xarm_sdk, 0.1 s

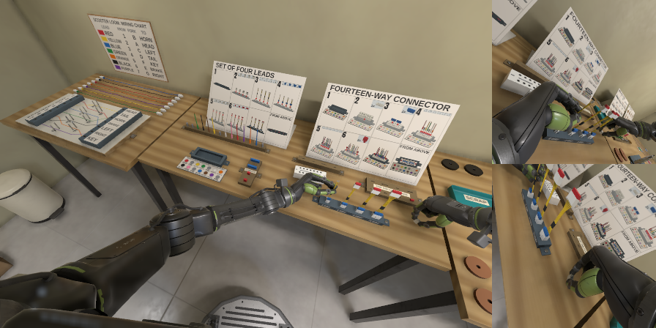R 436 -516 832, 7 3 -100, 89 45 7, 0, tips 15 36 124, 16 58 125, 6 44 66, -10 42 59, -22 41 53. L 493 -238 883, -17 -98 -4, -98 17 -2, 0, tips 15 -39 124, 23 -52 125, 6 -52 125, -10 -43 56, -22 -42 51. Base. Head 6 49. Camera 101 4 1425, 65 7 -75, 10 -99 0
right.set_servo_cartesian([436.2, -515.9, 832.3, 175.8, 0.2, 116.5])
right.set_gripper_position(3)
right.move_thumb(15.2, 35.6, 124.0)
right.move_index(16.2, 57.8, 125.0)
right.move_middle(6.3, 44.1, 65.8)
right.move_ring(-9.7, 41.7, 58.8)
right.move_little(-21.7, 40.9, 53.4)
left.set_servo_cartesian([492.5, -238.5, 883.4, -154.4, -87.3, -125.5])
left.set_gripper_position(0)
left.move_thumb(15.2, -39.2, 124.2)
left.move_index(23.2, -52.1, 125.4)
left.move_middle(6.3, -51.9, 125.0)
left.move_ring(-9.8, -43.1, 56.2)
left.move_little(-21.8, -41.6, 50.6)
base.move(0.0, 0.0, 0.0)
head.move(6.0, 48.7)

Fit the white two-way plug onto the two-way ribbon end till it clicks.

right.set_servo_cartesian([438.8, -515.9, 851.7, 175.8, 0.2, 112.5])
right.set_gripper_position(4)
right.move_thumb(16.1, 42.3, 122.1)
right.move_index(17.2, 51.7, 123.0)
right.move_middle(6.3, 44.8, 65.0)
right.move_ring(-9.7, 42.7, 57.8)
right.move_little(-21.5, 41.1, 53.2)
left.set_servo_cartesian([492.2, -238.3, 883.6, -154.0, -87.3, -125.9])
left.move_thumb(15.7, -46.5, 122.0)
left.move_index(22.3, -47.7, 123.3)
left.move_middle(5.7, -48.7, 123.6)
left.move_ring(-10.0, -42.5, 55.9)
left.move_little(-21.5, -41.6, 50.5)
